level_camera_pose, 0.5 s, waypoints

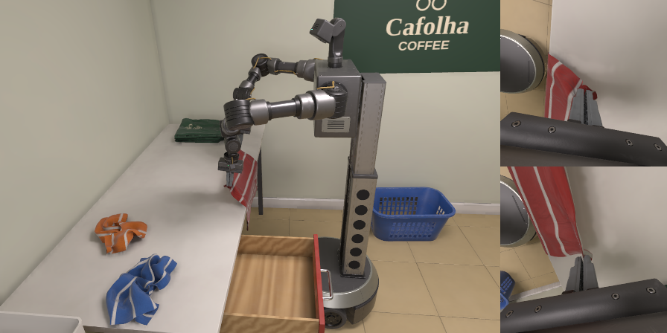R -95 801 1846, -14 99 2, -98 -14 13, 2. L -133 817 1413, -13 99 2, -98 -14 13, 3. Base. Camera 1723, -2 46 89, 100 4 0
R476700711486599502402486513002 L467704603487599502402486513003 B500500500

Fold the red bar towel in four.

R476700711486599502402486513000 L467704603487599502402486513000 B632500500
